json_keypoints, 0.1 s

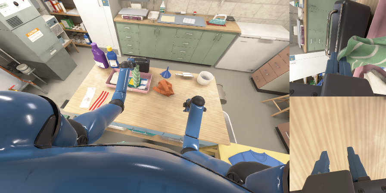R 511 -249 103, 25 0 -97, 97 -2 25, 39. L 811 273 241, 84 0 -54, -54 1 -84, 6. Base. Camera 98 15 851, 52 11 -85, 21 -98 0
{"right": {"points": [480.9, -249.3, 219.1, 482.4, -248.9, 95.5, 539.4, -250.0, 110.2]}, "left": {"points": [710.3, 273.2, 305.8, 804.3, 273.2, 230.1, 818.4, 272.9, 252.1]}, "base": [0.0, 0.0, 0.000]}

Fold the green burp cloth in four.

{"right": {"points": [480.8, -249.1, 219.1, 482.4, -248.9, 95.5, 539.4, -250.0, 110.3]}, "left": {"points": [710.2, 273.2, 305.8, 804.8, 273.2, 231.0, 817.9, 272.9, 251.5]}, "base": [0.0, 0.1, 0.000]}
